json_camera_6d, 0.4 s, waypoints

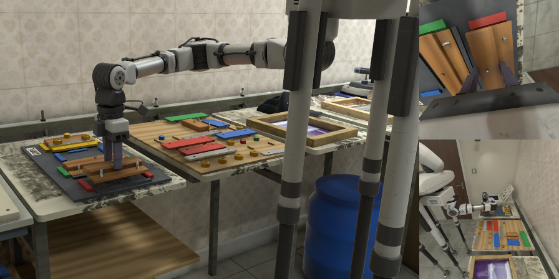R -253 57 1222, -2 96 29, 58 25 -77, 47. Base. Camera 478, 3 -96 -29
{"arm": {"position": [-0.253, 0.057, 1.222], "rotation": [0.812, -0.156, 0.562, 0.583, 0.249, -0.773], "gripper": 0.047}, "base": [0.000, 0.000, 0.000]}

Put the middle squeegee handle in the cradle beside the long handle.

{"arm": {"position": [-0.254, 0.064, 1.226], "rotation": [0.812, -0.155, 0.562, 0.583, 0.249, -0.773], "gripper": 0.037}, "base": [0.000, 0.000, 0.000]}
